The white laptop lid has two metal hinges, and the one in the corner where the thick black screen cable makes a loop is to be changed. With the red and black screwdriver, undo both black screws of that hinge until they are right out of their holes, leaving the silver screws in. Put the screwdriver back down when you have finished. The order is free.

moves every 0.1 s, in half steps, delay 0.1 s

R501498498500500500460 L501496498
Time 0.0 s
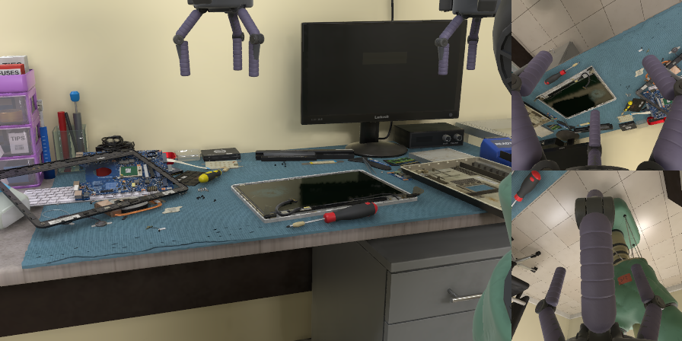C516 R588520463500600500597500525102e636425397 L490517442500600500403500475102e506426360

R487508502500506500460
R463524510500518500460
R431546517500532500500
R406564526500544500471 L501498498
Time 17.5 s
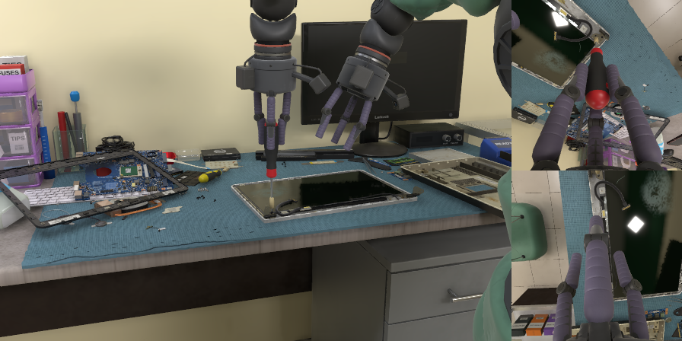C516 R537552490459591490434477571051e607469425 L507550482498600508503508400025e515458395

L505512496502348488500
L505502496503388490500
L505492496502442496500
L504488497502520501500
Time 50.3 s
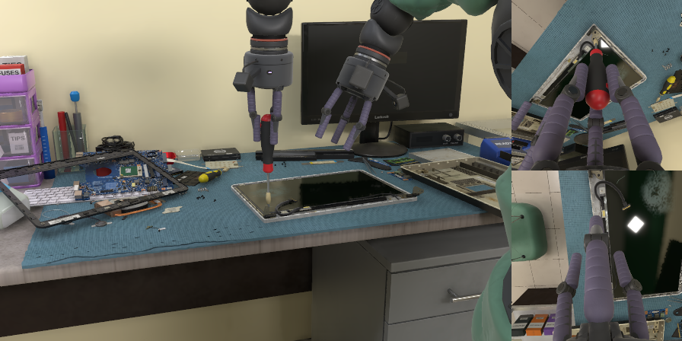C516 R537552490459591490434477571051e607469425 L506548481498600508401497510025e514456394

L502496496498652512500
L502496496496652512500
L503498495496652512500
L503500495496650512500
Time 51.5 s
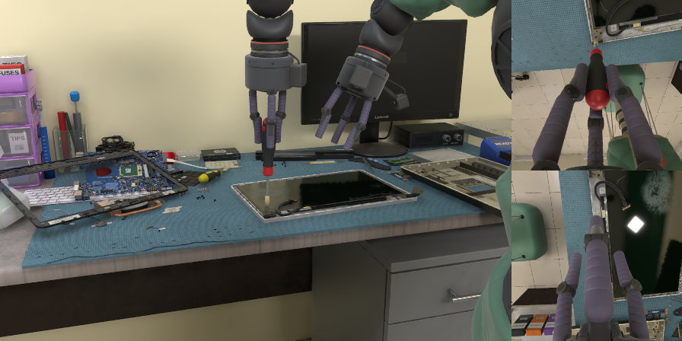C516 R537552490459591490434477571051e607469425 L506549479498600508585497553025e513454393

L502498496501536503500
hold
L503496499500506500500
L501496498
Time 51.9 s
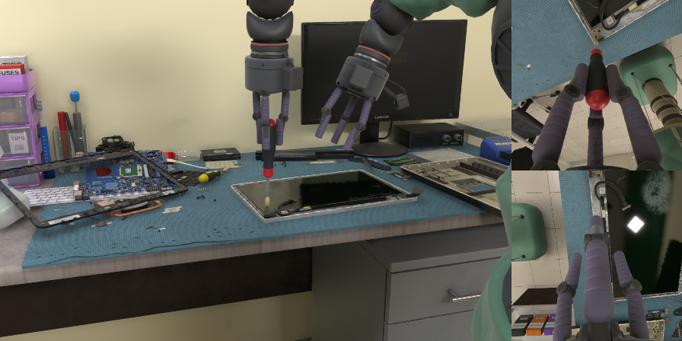C516 R537552490459591490434477571051e607469425 L506549479498600508597500526025e513454393

hold
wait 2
L503498499
L503500499
L503502499
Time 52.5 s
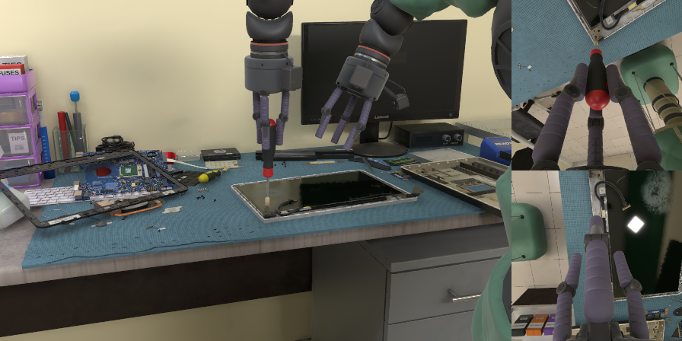C516 R537552490459591490434477571051e607469425 L506549479498600508597500525025e513454393

L501508498
L501514498
L502518496
L502522496500492500500
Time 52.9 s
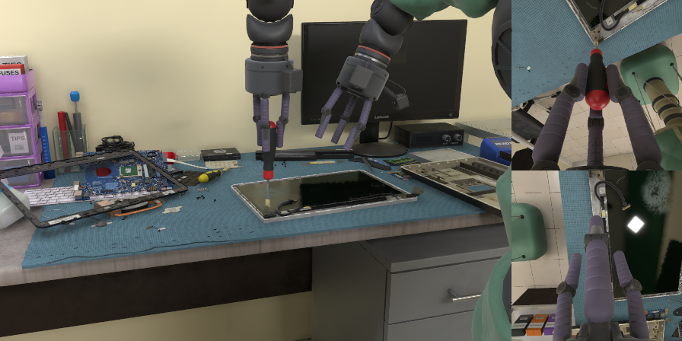C516 R537552490459591490434477571051e607469425 L506550479498600508597500525025e513455394

L501526498502452496500
L500526500501404494500
L500526500501366489500
L500526500502348488500
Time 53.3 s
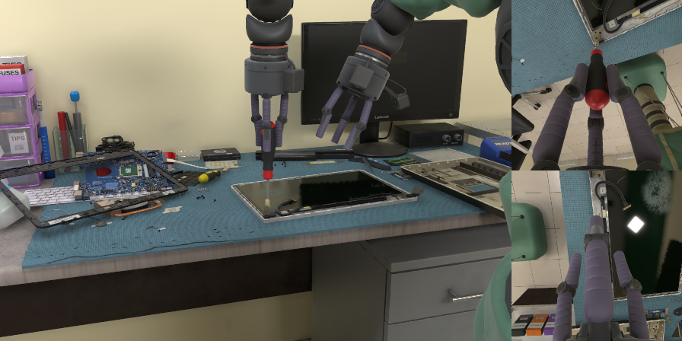C516 R537552490459591490434477571051e607469425 L506550480498600508590498544025e513456394

L501526498502342488500
L500526496502340488500
L498526495502338488500
L498526495503338486500
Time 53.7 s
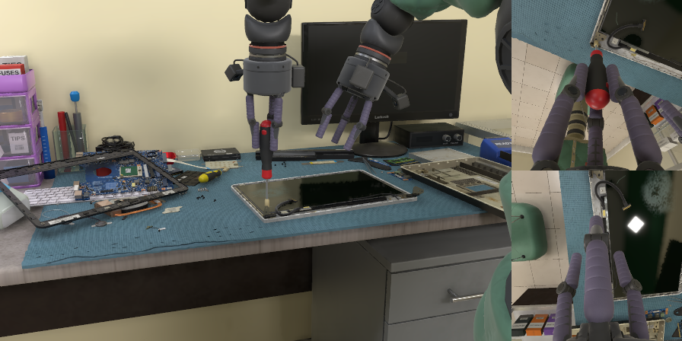C516 R537552490459591490434477571051e607469425 L505550480498600508527493596025e513457394

L499526493503338486500
L499526493502338488500
L500524491502338488500
L500522491502338488500
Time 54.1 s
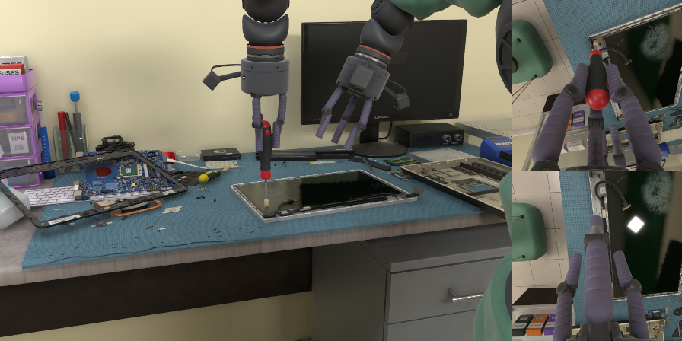C516 R537552490459591490434477571051e607469425 L504550480498600508442493581025e513457394

L502522492504338488500
L503520490504338488500
L503520490504338488500
L502518492504338488500
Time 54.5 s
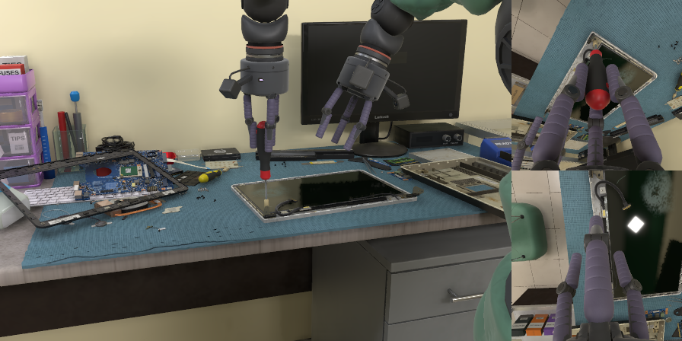C516 R537552490459591490434477571051e607469425 L504551479499600507400498506025e513457393

L504516493502338488500
L504516493501338489500
L507514492501338489500
L507514492501338489500
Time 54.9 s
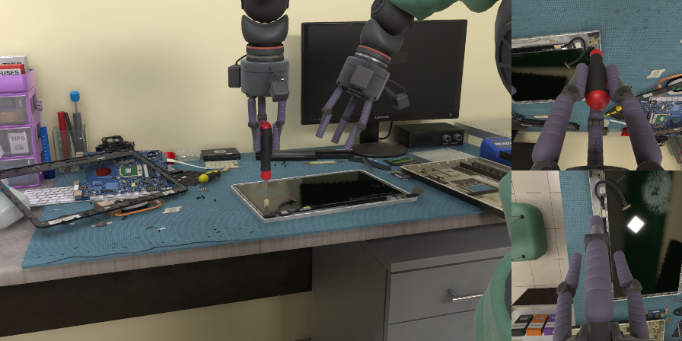C516 R537552490459591490434477571051e607469425 L504551479499600508432505427025e513457392

L508514493501338489500
L507514495502338488500
L506514497500338487500
L506512497500346487500
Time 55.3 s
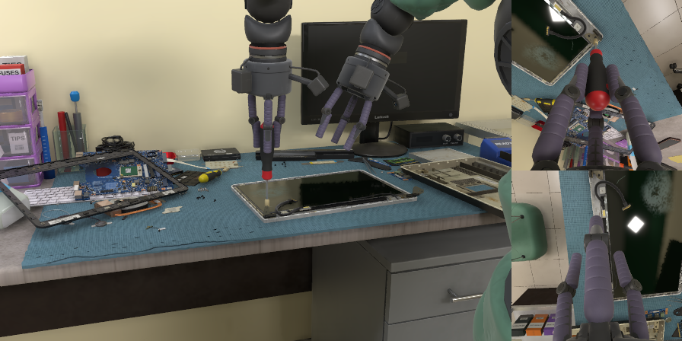C516 R537552490459591490434477571051e607469425 L505551478498600508514509401025e514457392

L506502497500386491500
L506492494500442496500
L504488493499522502500
L501486494497586505500
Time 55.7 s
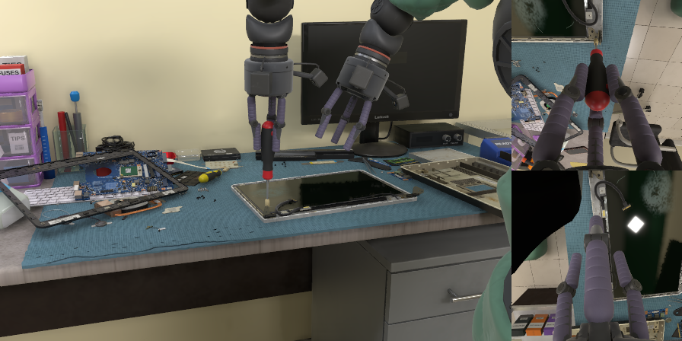C516 R537552490459591490434477571051e607469425 L506551479498600508573507432025e515458392

L498486495497630510500
L497490496496650512500
L497496496498656512500
L496496498498658512500
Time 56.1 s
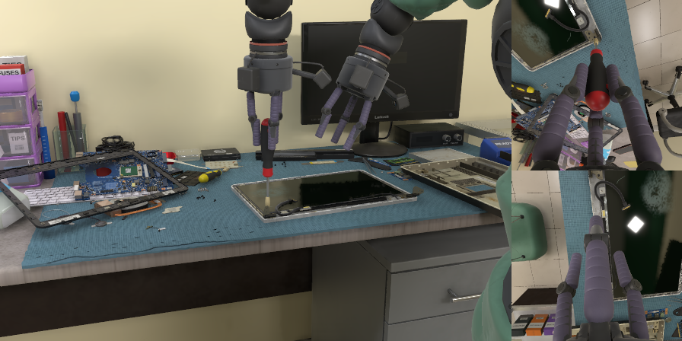C516 R537552490459591490434477571051e607469425 L505549478498600508524508403025e514456391

L496496500498658512500
L496496500498660512500
L497496501498660512500
L499496502498660512500
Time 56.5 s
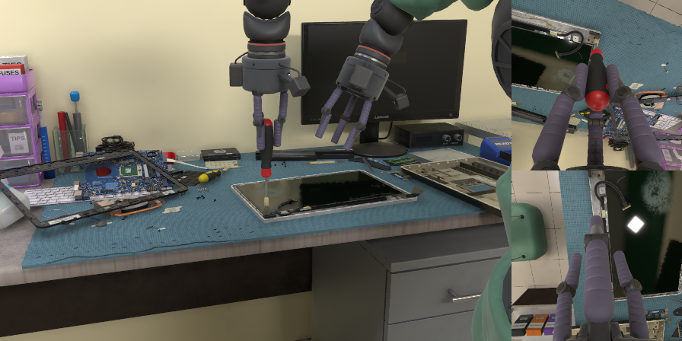C516 R537552490459591490434477571051e607469425 L505549478498600508441505419025e513456392

L499496502498660512500
L501496503498660512500
L501496503497660514500
L503496504498660512500
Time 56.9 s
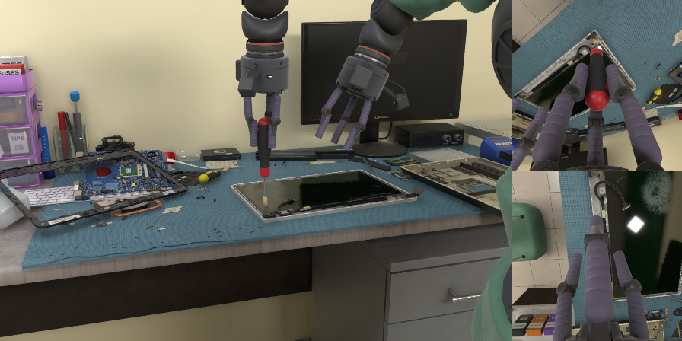C516 R537552490459591490434477571051e607469425 L504549479499600508400499495025e513456392

L505494503498660512500
L506496501498660512500
L506496501498660512500
L506496501498660512500
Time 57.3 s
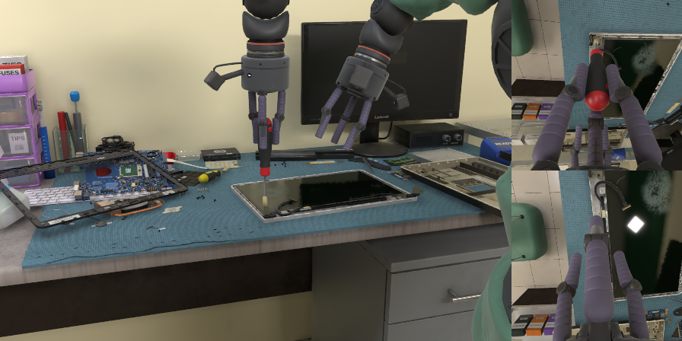C516 R537552490459591490434477571051e607469425 L504549480498600507433493574025e513456393

L507498499498660512500
L505498498498660512500
L506498497498660512500
L507498495498660512500
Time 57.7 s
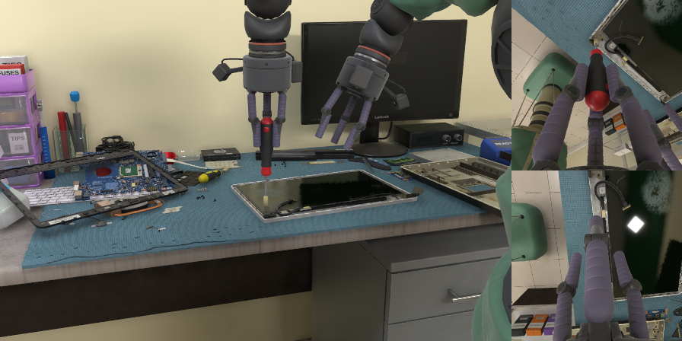C516 R537552490459591490434477571051e607469425 L505549480498600508514493599025e513456393

L506498494498660512500
L506498494498652512500
L503498495498612508500
hold
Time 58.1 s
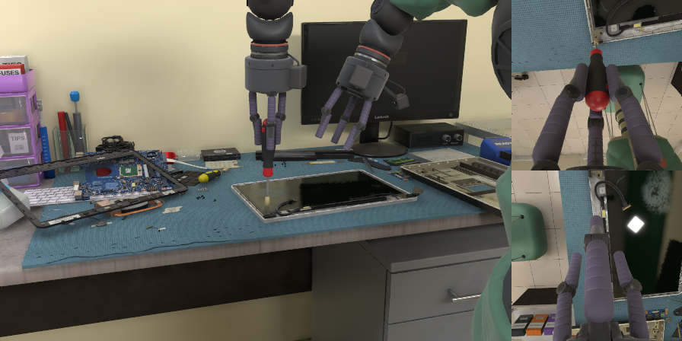C516 R537552490459591490434477571051e607469425 L506550479498600508585498552025e513455393

L502498496499528502500
hold
hold
hold
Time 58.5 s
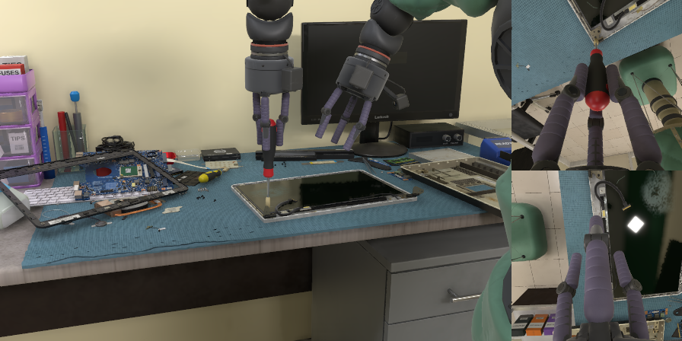C516 R537552490459591490434477571051e607469425 L506550479498600508597500526025e513455393

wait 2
L501496498
L501498498
L501500498
L501508498
L501512498500492500500
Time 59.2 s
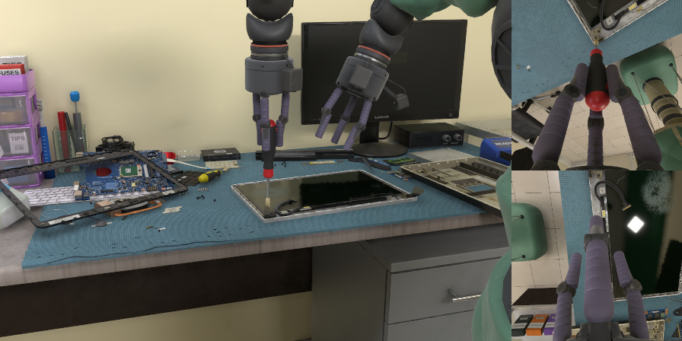C516 R537552490459591490434477571051e607469425 L506550479498600508597500526025e513455393

L500512500502454496500
L502510501501408494500
L499510502503374490500
L499510502503356490500
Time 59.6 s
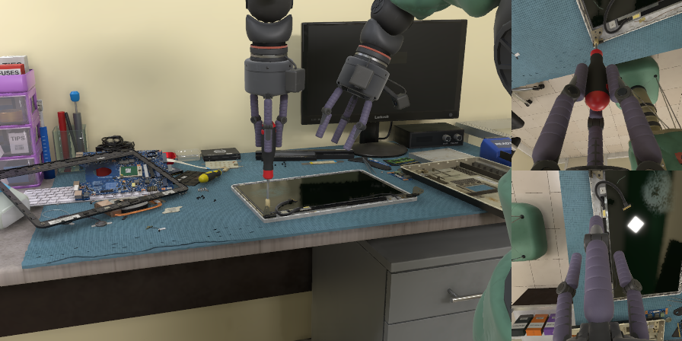C516 R537552490459591490434477571051e607469425 L506551479498600507585497552025e513456394

L500510500503350490500
L498510499503348490500
L498510499504348488500
L496510498504348488500
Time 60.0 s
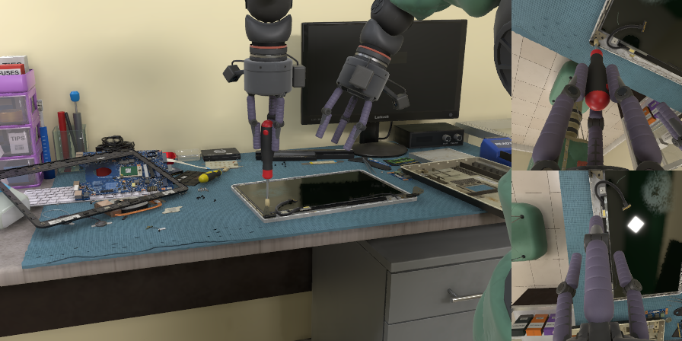C516 R537552490459591490434477571051e607469425 L505551480498600507521493598025e514457394

L496510498504346488500
L497510496503346490500
L497510496503346490500
L498510495503348490500
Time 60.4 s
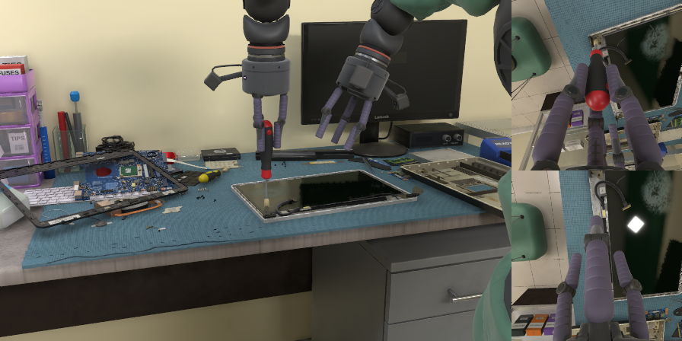C516 R537552490459591490434477571051e607469425 L505551480499600508441493580025e513457394

L499510493503348490500
L499510493504346488500
L499510493504346488500
L499510493504346488500
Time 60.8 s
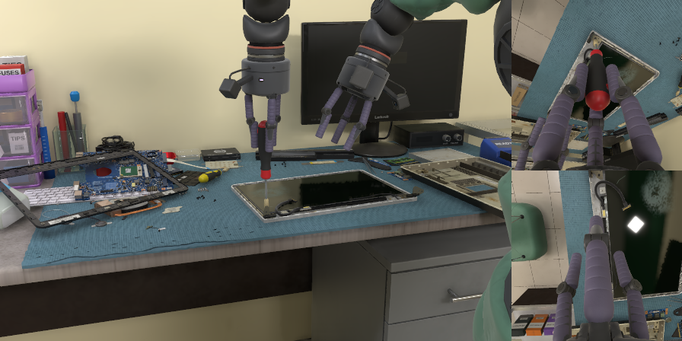C516 R537552490459591490434477571051e607469425 L504551479498600508401498510025e513457393

L501510494501348489500
L501510494501346489500
L503510495503346490500
L503510495503346490500
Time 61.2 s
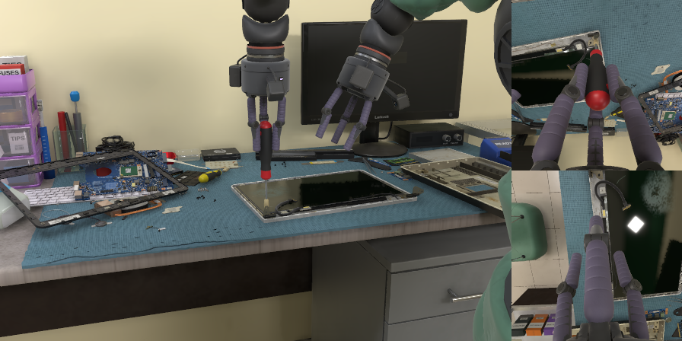C516 R537552490459591490434477571051e607469425 L504551479499600507426504433025e513458393

L505510496503348490500
L505510496503348490500
L505510496501346489500
L505508496501354489500
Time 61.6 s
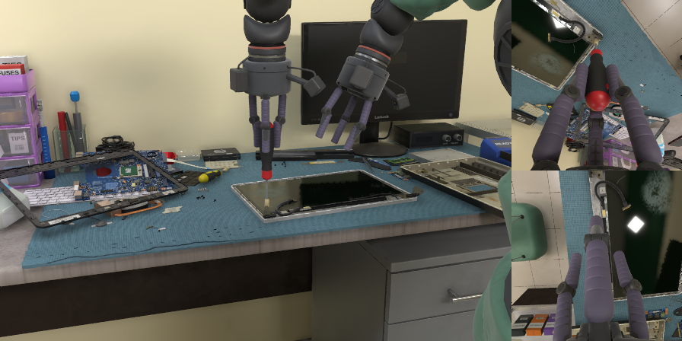C516 R537552490459591490434477571051e607469425 L505551479498600508500508400025e514458392

L505500496502392492500
L503490495500446496500
L500486496499520502500
L500484496498582508500
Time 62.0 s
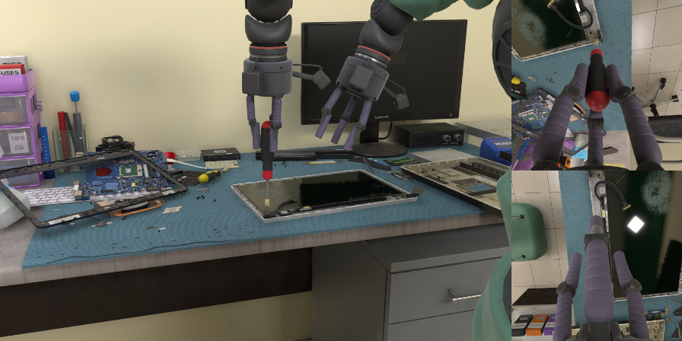C516 R537552490459591490434477571051e607469425 L505551478498600508551508414025e514458392

L499484497497624510500
L499490497498642512500
L498494499496648512500
L498498499498650512500
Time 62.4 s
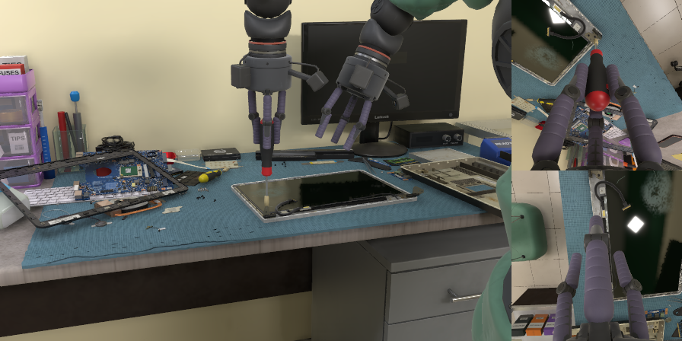C516 R537552490459591490434477571051e607469425 L505549478498600508489507401025e514456392

L497496501499650511500
L497496501499650511500
L499494502498650512500
L501496503498652512500
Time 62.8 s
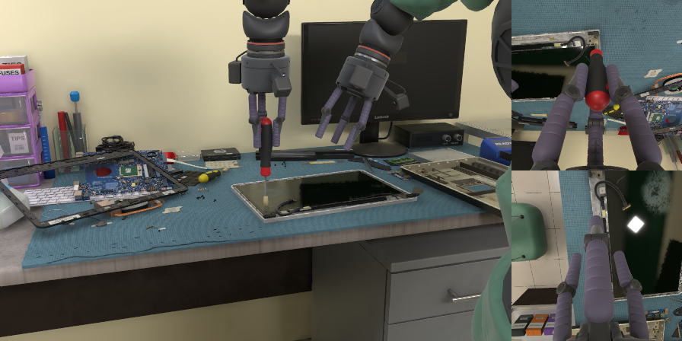C516 R537552490459591490434477571051e607469425 L504549479498600508419503441025e514456392

L502496501498652512500
L501496503498652512500
L504496502498652512500
L504496502498652512500
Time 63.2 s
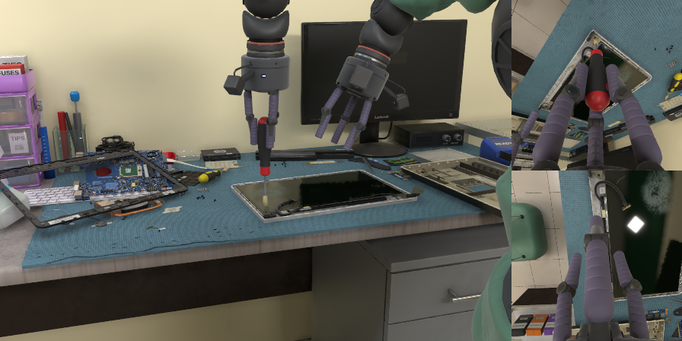C516 R537552490459591490434477571051e607469425 L504549479498600508402497520025e513456392

L506496501498652512500
L505496498496650512500
L505496498496650512500
L505496498498652512500
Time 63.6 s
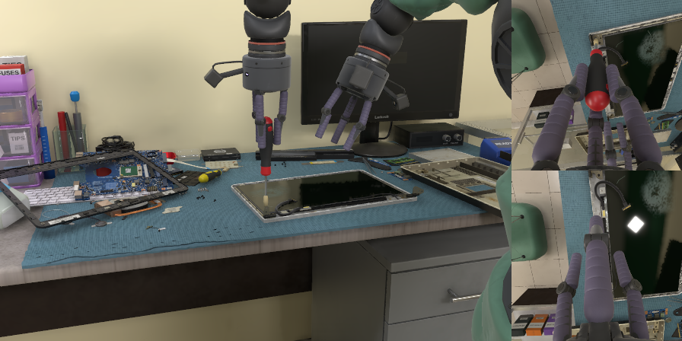C516 R537552490459591490434477571051e607469425 L505549480498600508450493586025e514456393

L505496498499652511500
L506498497499652511500
L506498497498652512500
L505498496498652512500
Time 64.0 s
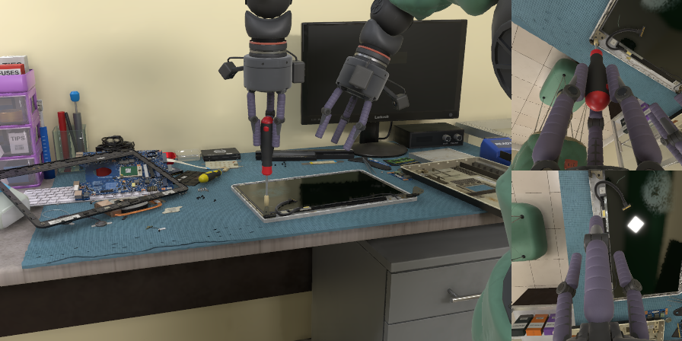C516 R537552490459591490434477571051e607469425 L505549480498600508531493595025e514455393

L505498496498652512500
L503498495496644512500
L503498495498604508500
L502498496498560504500
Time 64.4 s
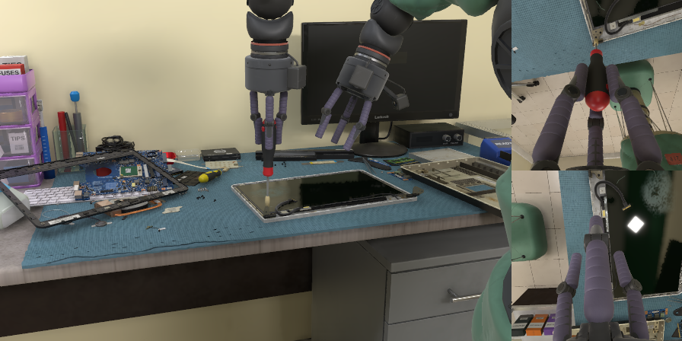C516 R537552490459591490434477571051e607469425 L506549479498600508590499543025e514455393

hold
hold
hold
hold
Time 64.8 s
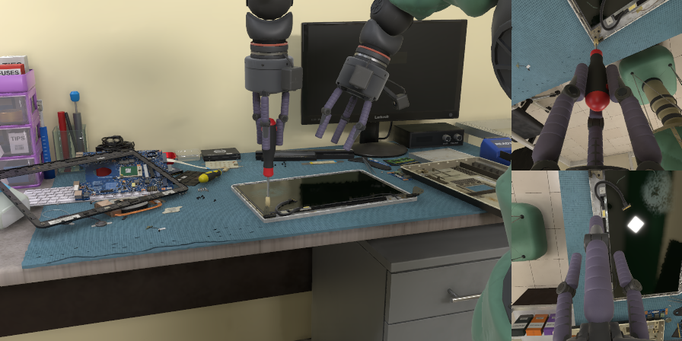C516 R537552490459591490434477571051e607469425 L506550479499600507596499526025e513455393

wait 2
L501498498
L501500498
L501502498
L501508498
L501512498502494501500
